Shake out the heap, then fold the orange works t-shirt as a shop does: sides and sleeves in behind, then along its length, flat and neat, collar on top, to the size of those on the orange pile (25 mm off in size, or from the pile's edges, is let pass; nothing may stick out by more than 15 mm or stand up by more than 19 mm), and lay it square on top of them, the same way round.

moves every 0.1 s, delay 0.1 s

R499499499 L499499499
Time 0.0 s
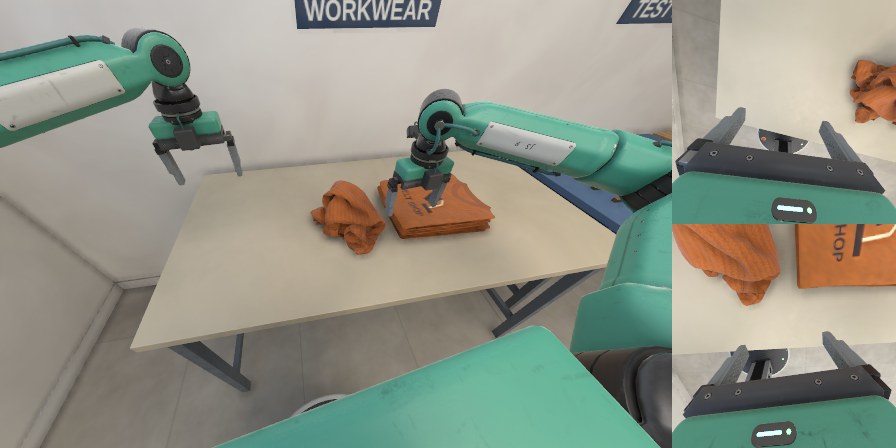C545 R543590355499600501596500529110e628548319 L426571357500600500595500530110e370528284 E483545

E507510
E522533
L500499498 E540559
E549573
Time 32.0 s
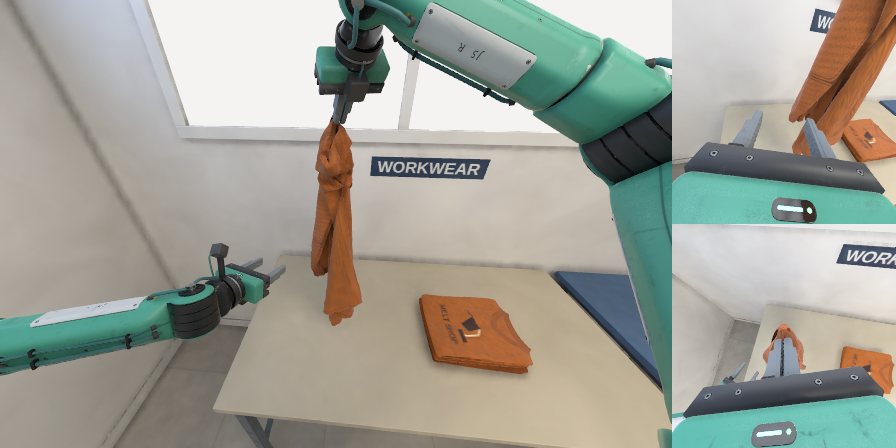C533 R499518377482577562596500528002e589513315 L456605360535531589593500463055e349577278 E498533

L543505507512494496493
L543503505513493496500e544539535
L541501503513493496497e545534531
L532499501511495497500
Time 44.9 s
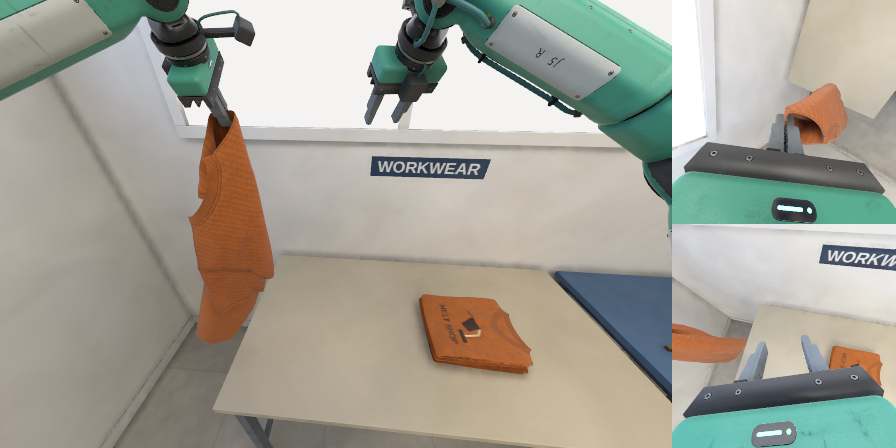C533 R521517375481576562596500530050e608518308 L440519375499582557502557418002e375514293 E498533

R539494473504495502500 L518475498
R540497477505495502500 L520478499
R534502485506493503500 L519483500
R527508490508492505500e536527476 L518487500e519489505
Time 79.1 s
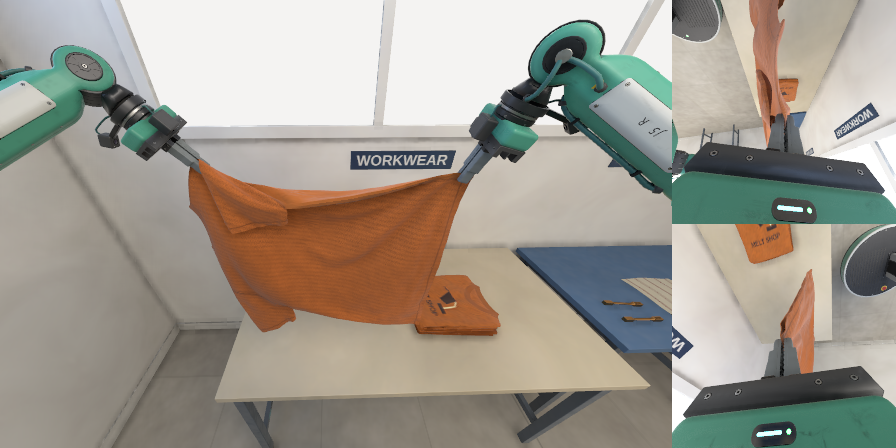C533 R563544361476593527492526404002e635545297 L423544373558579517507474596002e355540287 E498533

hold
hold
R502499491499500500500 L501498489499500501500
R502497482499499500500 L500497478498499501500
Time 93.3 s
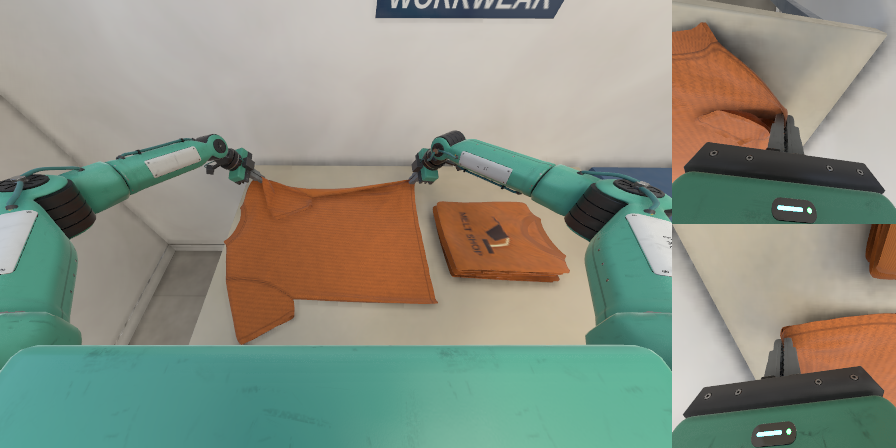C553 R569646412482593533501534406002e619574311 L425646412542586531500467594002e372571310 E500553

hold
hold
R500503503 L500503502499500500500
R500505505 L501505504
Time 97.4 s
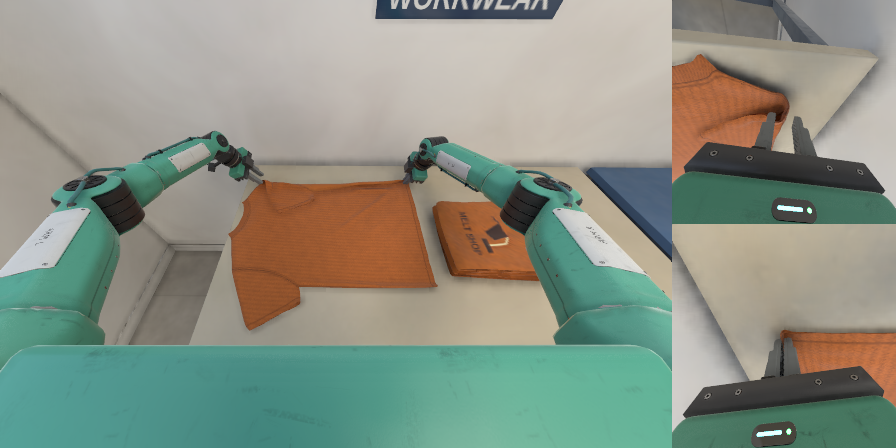C553 R570660428486594531500531405002e597583323 L420652421541588524500473596025e386577319 E500553

L501479485490499509504
L501478482489499509500
L502477479490499509505
L502476477490499509500
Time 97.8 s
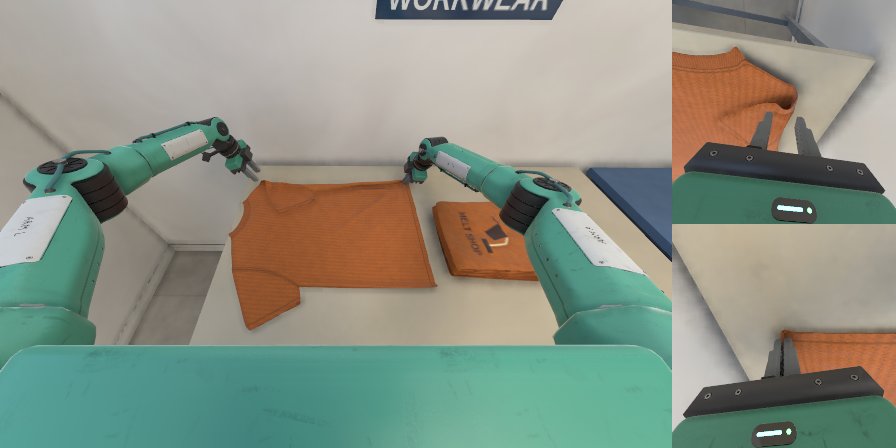C553 R570661428486594531500531405002e597583323 L419644416531594514500485599034e384568320 E500553

L503477478491499509500
L504482482493499507500
L503487487495500505500
L502493492497500503500
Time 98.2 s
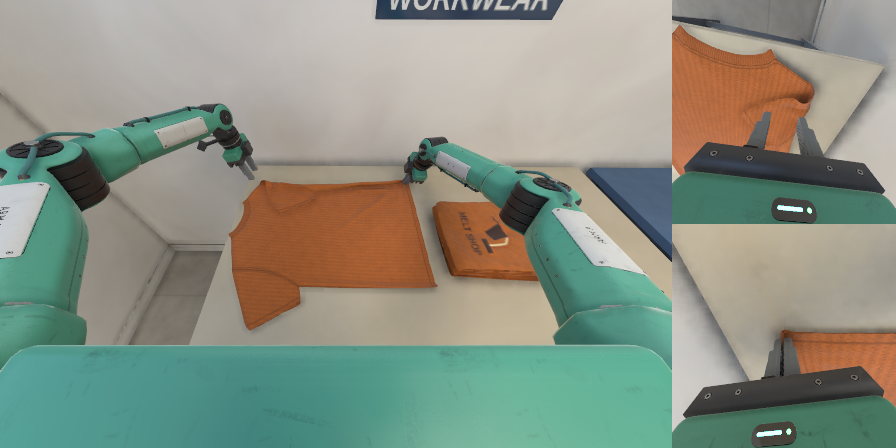C553 R570661428486594531500531405002e597583323 L420635408519598503500497600039e382560319 E500553

hold
hold
hold
hold
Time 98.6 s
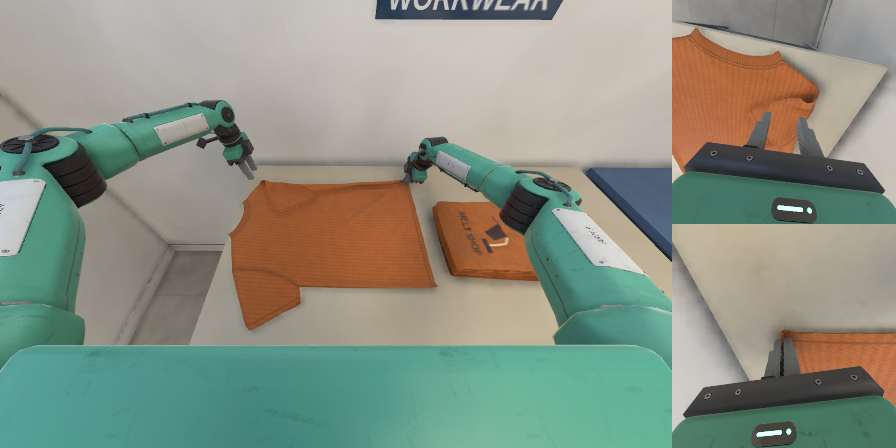C553 R570661428486594531500531405002e597583323 L421633406517599500500500600039e382559320 E500553

hold
L501499500
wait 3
L505503496500500501503
L510508493500500502500e507501505
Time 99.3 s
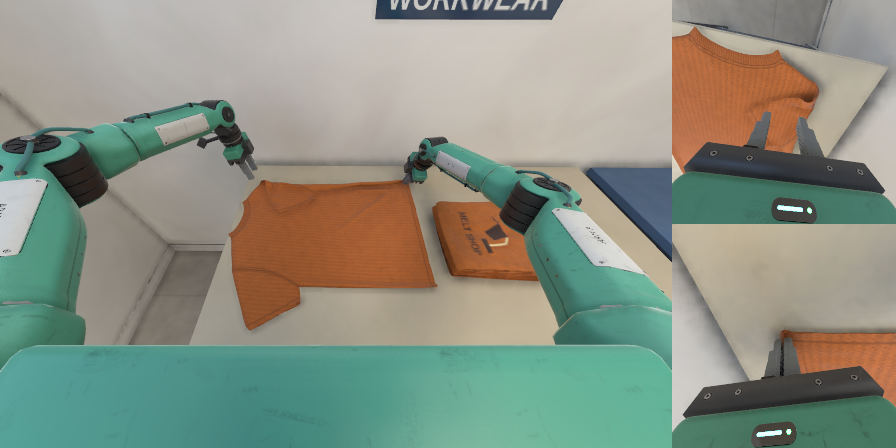C553 R570661428486594531500531405002e597583323 L421634406517599500500500600039e382559320 E500553

L516514489500500503500e507500504
L519516487500500504500e508504505
L521518486500500505500e510507506
L522519486500500505500e512507507
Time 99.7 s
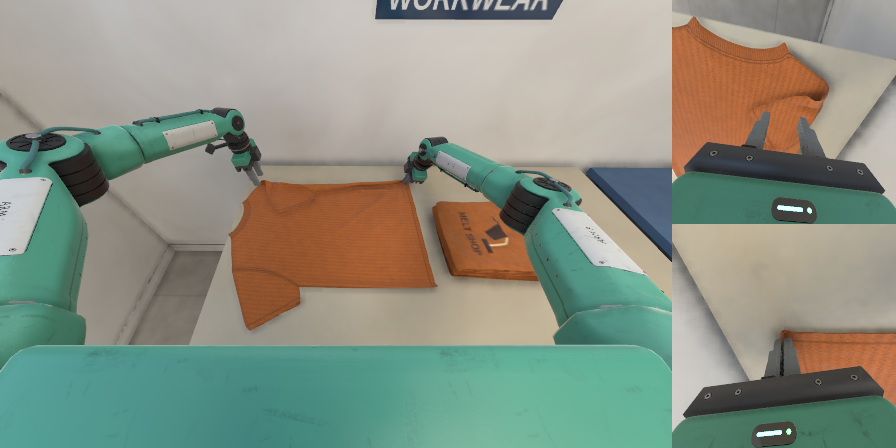C553 R570661428486594531500531405002e597583323 L427639403513599500500500600042e383559320 E500553

L522518487500500505503e513504506
L521518486500500505500
L521518486500500505500
L521519486500500504500
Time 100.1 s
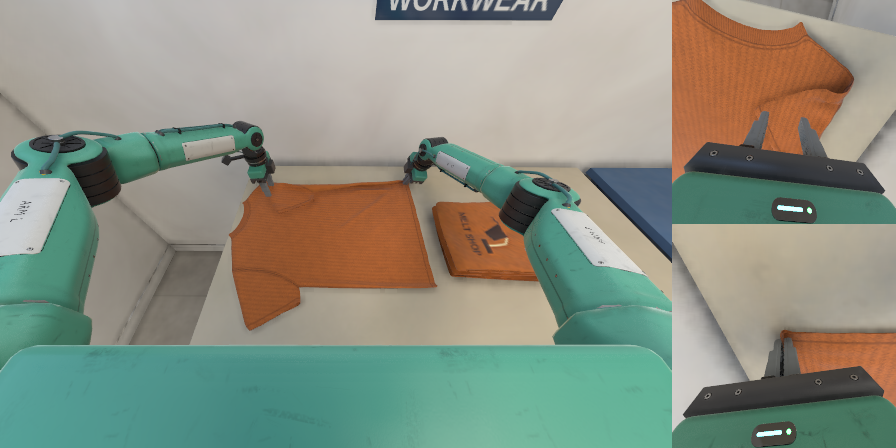C553 R570661428486594531500531405002e597583323 L435647398506600500500500600045e387561322 E500553

L517514489500500503500
L511509492500500503500
L506504495
hold
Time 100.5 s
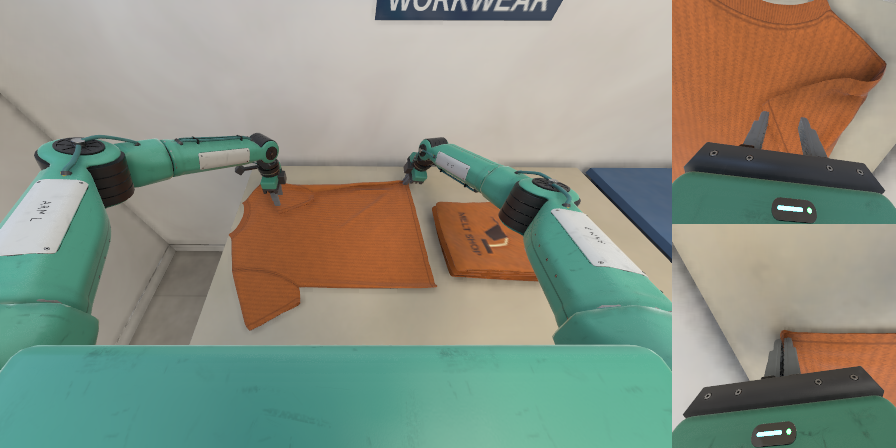C553 R569661428486594531500531405002e597583323 L442654394500600500500500600045e391563324 E500553

hold
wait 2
L499499500
hold
hold
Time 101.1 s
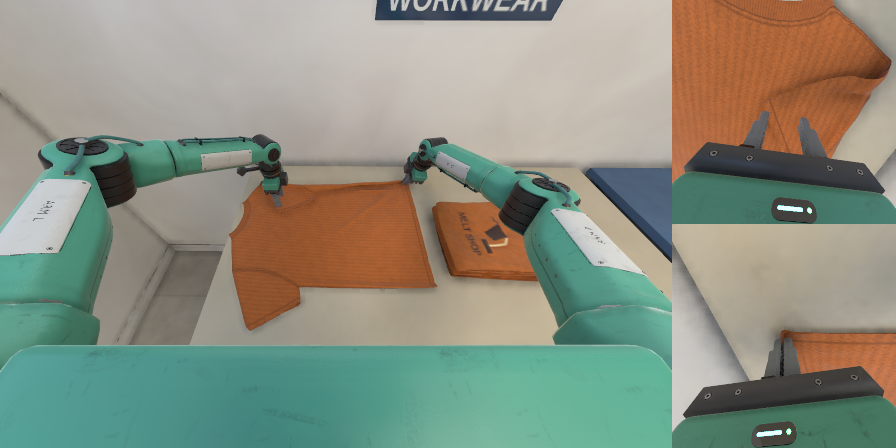C553 R570661428486594531500531405002e597583323 L443654393500600500500500600045e391563324 E500553

hold
L500501497
L499504496
L499507494
L499508494
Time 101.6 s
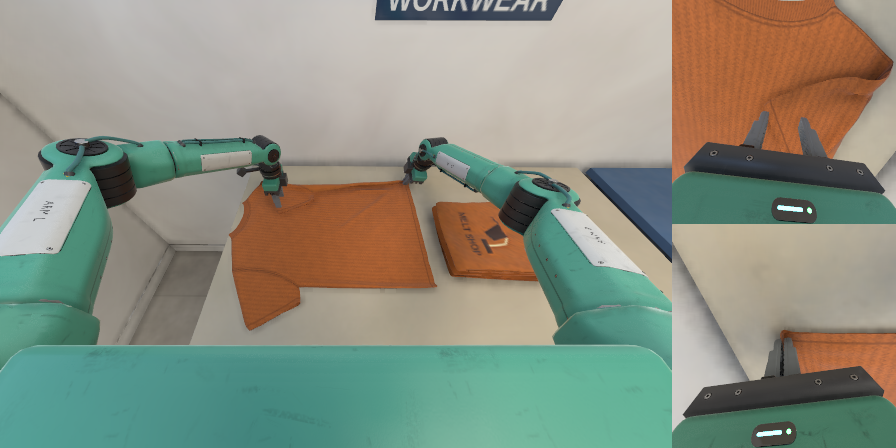C553 R569661428486594531500531405002e597583323 L443655393500600500500500600045e391563324 E500553

L499509493
L499510494
L500511495
L500510498e505506502
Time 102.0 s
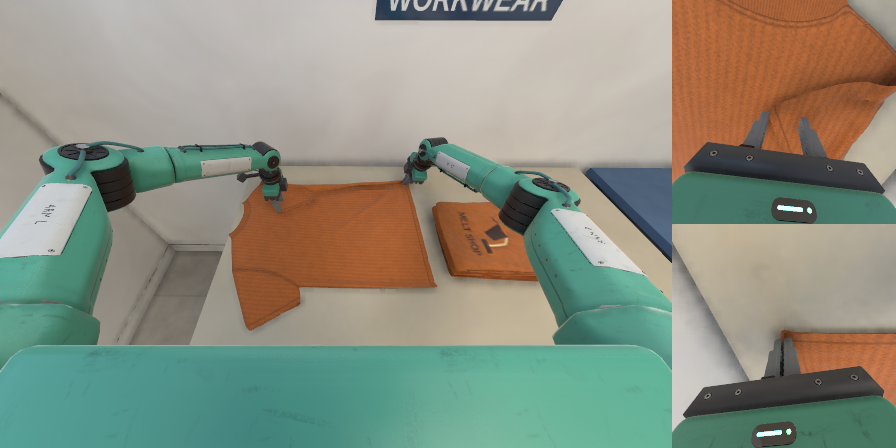C553 R570661428486594531500531405002e597583323 L442659391500600500500500600045e390565324 E500553

L500508499e506504503
L500505499
hold
L500500499
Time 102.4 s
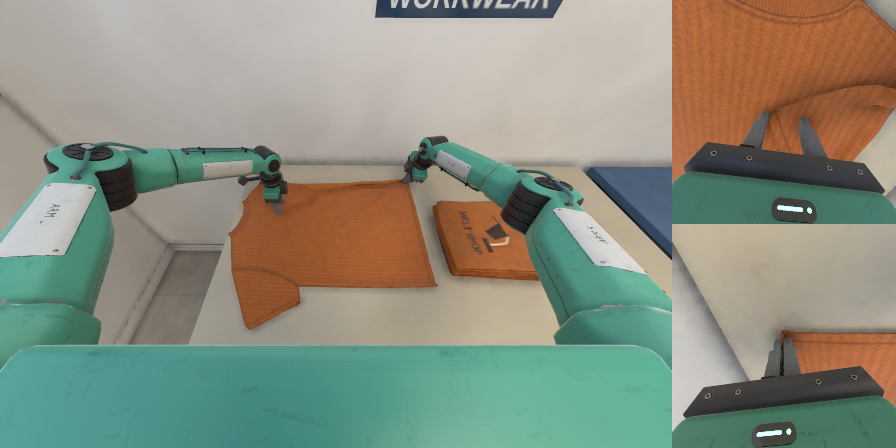C553 R569660428486594531500531405002e597582323 L442661390500600500500500600044e391565324 E500553

hold
hold
L500499499500500500492
hold
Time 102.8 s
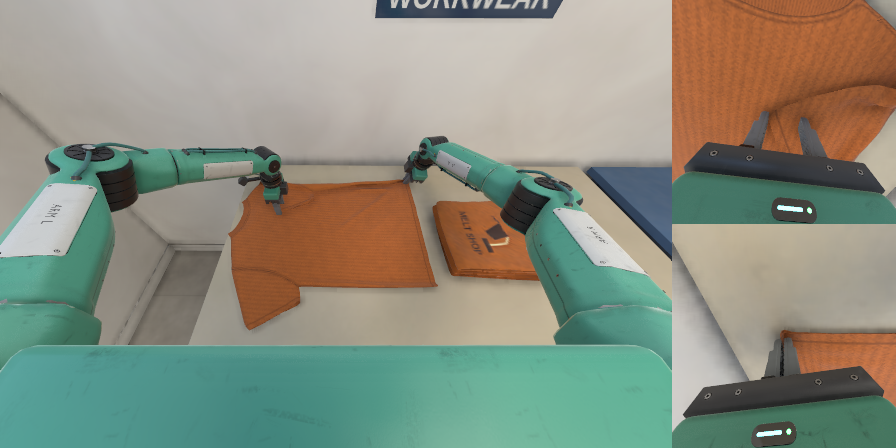C553 R570660428486594531500531405002e597583323 L442662390500600500500500600043e391566324 E500553

hold
hold
L500500499500500500493
hold
L500499499
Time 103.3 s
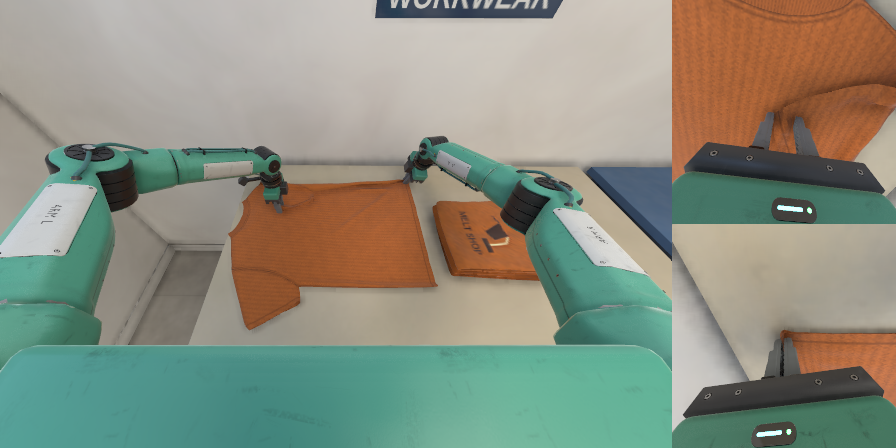C553 R570660428486594531500531405002e597583323 L442662390500600500500500600030e391566324 E500553

hold
L500499499500500500493
hold
hold
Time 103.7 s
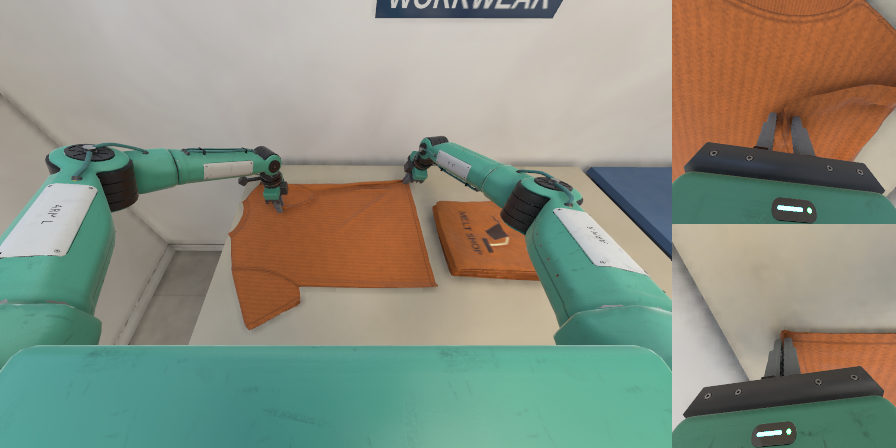C553 R570660428486594531500531405002e597583323 L442662390500600500500500600023e391566324 E500553

hold
L500499499500500500493
hold
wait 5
L500499499500500500492
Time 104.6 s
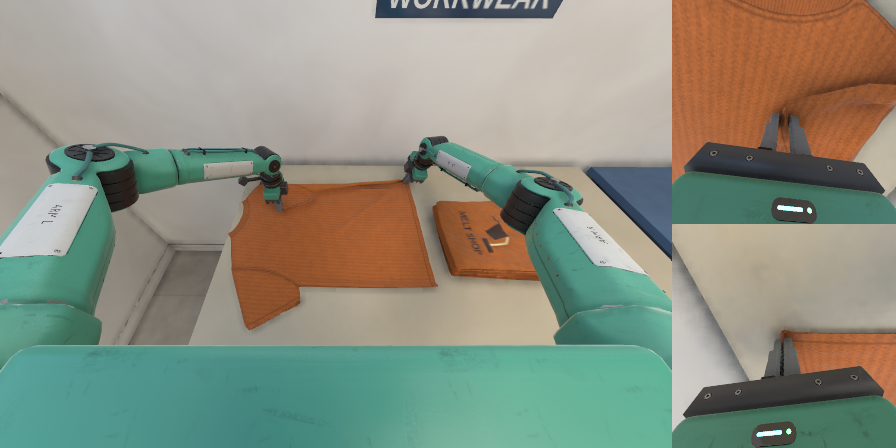C553 R570660428486594531500531405002e597583323 L442662390500600500500500600016e391566324 E500553

L500499499500500500492
L500499499500500500495
hold
hold
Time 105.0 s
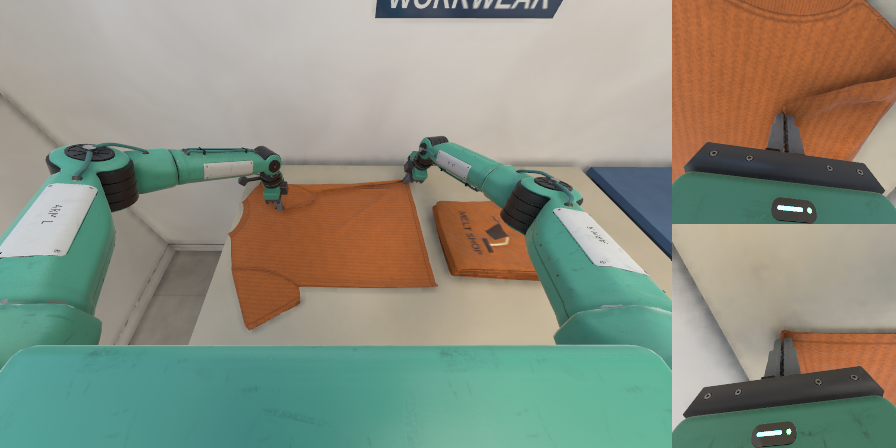C553 R570660428486594531500531405002e597583323 L442662390500600499500501600003e391566324 E500553

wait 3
R500495498 L500494500
R500490496 L500487502
R500485493 L500478502
R501483489 L499473501501500500500
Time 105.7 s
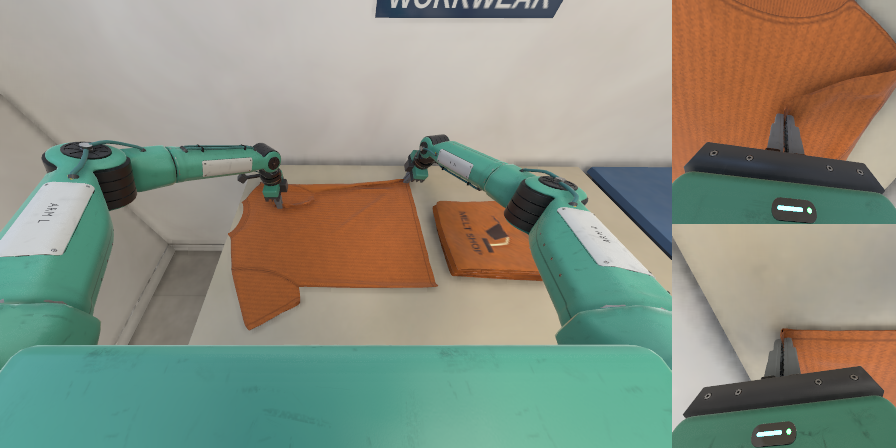C553 R569658427486594531500531405002e598582322 L442659391500600500500500600003e391565324 E500553

R500484487501500500500 L499470499503500500500
R500486486502500500500 L500470499504500500500e493483497
R500489484502500500500 L500471497506500500500e492482497
R500490482503500500500 L500471496507500500500e488482495
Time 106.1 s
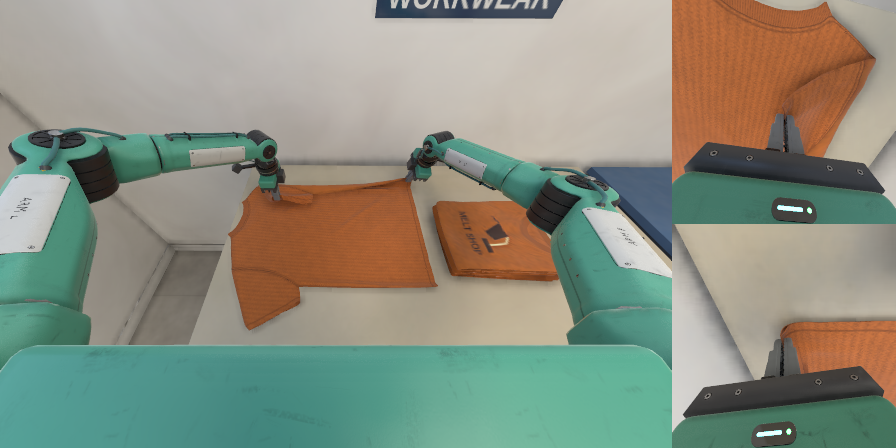C553 R569653422486594532500533406002e607579319 L442647391500600504500496600003e387559323 E500553

R500492481503500500500 L500472494508500500500e488484493
R500492481503500500500 L499473494507500500500
R500494483502500500500 L499478494505500500500
R500495488 L500484496504500500500
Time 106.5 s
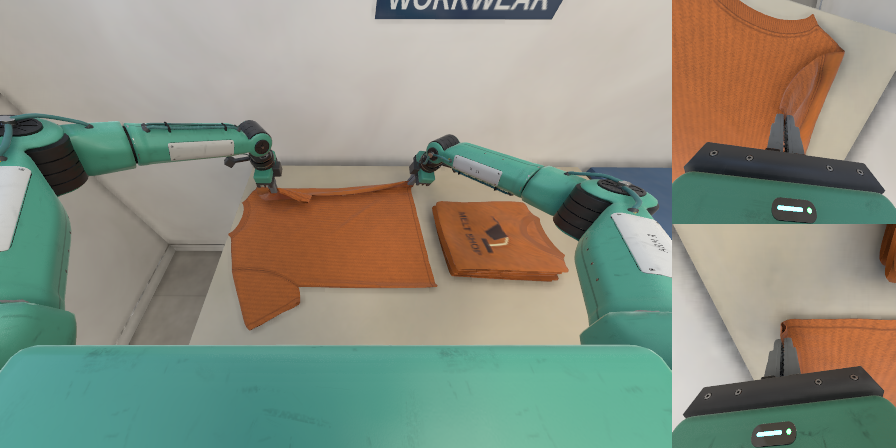C553 R570650415486592536500537407002e616576314 L442636390500599515500485599003e381551319 E500553

R500497494501500500500 L500492497
hold
hold
hold
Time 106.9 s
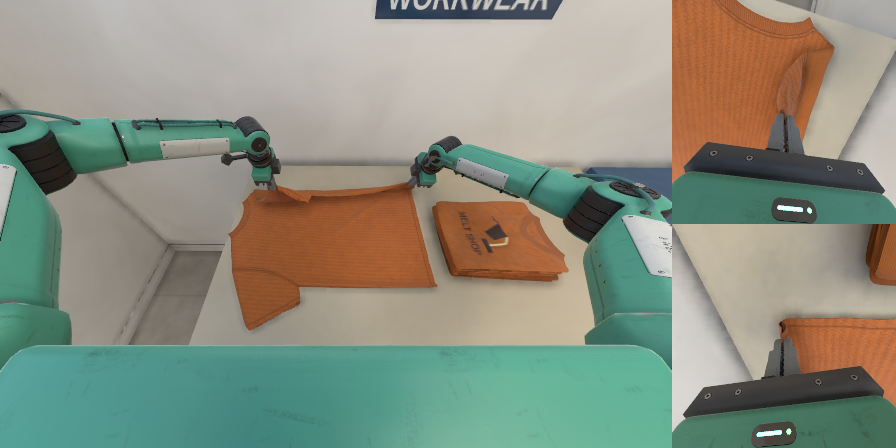C553 R570649413486592537500537407002e619576312 L442633389500599517500483599003e379549318 E500553

R500499498 L500499499
hold
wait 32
L500499498501500500500
R500500495501500500500 L500503494502500500500
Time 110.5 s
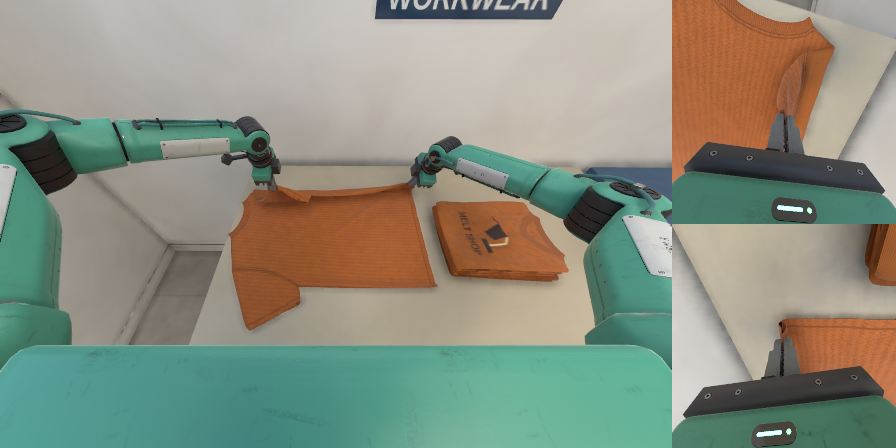C553 R570649413486592537500537407002e619576312 L442633389500599517500483599003e379549318 E500553

R500501490503500499500 L499507490504500500500
R500503485505500498500 L499512485506500500500
R499504483506501498500 L499515482508500500500
R499506483506501499500 L499518480508500500500e490506493
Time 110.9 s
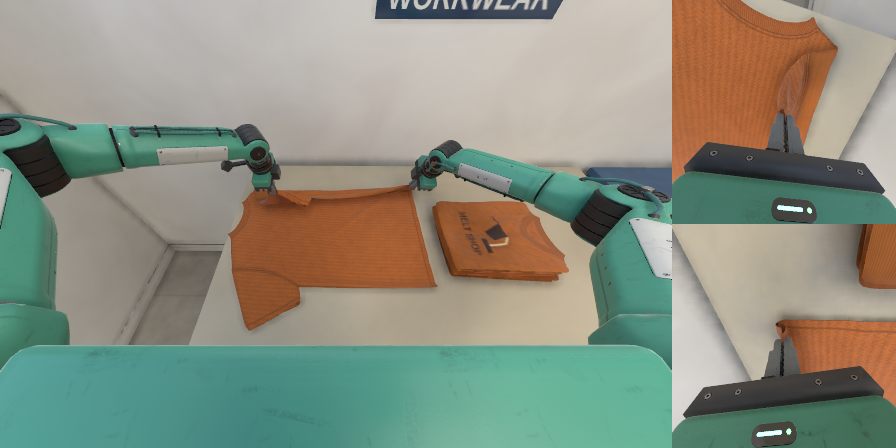C553 R570650410487591540500541409002e622576309 L442636386500598522500478598003e376550316 E500553

R500508484505501499500 L499520481507500500500e493506495
R501509486505501499500 L499520482506500500500
R500508488506500499500 L500520482505500500500
R500508488506500499500e503503496 L500522482505500500500e492521494
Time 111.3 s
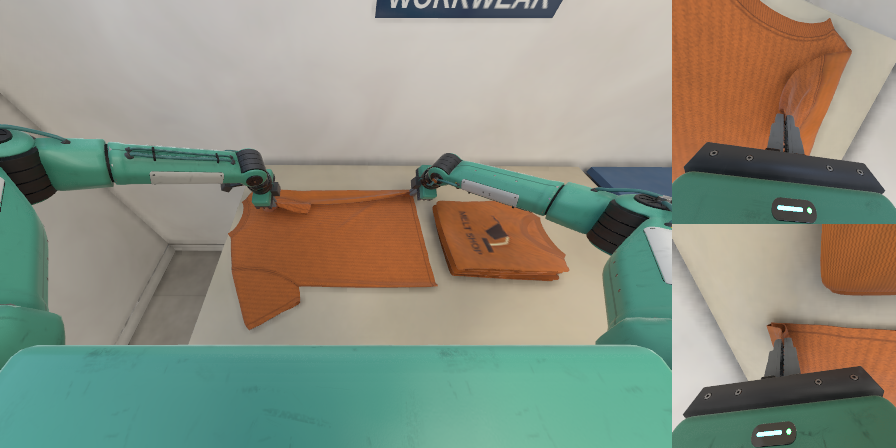C553 R570653404490587547500548412002e627577305 L442644378500595532500468595003e373552313 E500553

R500509489505500499500e503504494 L499522483506500499500e490528493
R499509490505501500500 L499522484505500499500e492531491
R500510491505501500500 L499522485505500500500e492531490
R500508493504500499500 L500517488504500500500e494527491
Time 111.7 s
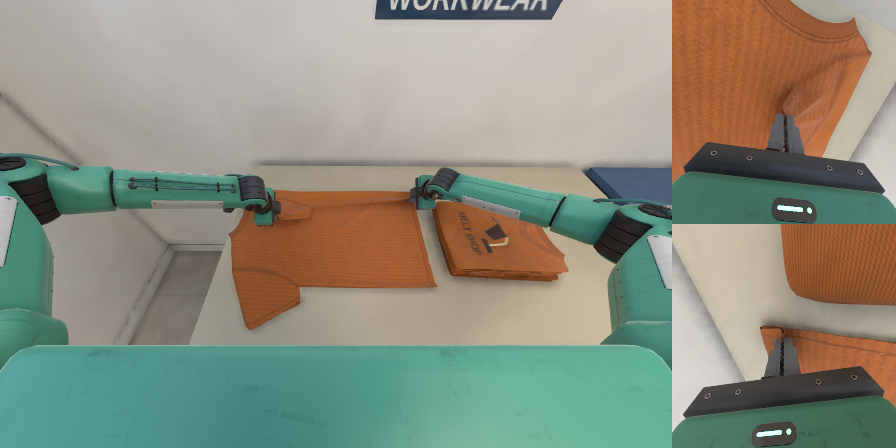C553 R570657400491584554500554416002e630579302 L442654372500592538499462592003e369562310 E500553

R500505495 L500512492503500500500e497519494
R499503497501500500500 Le499511497
hold
L500499499
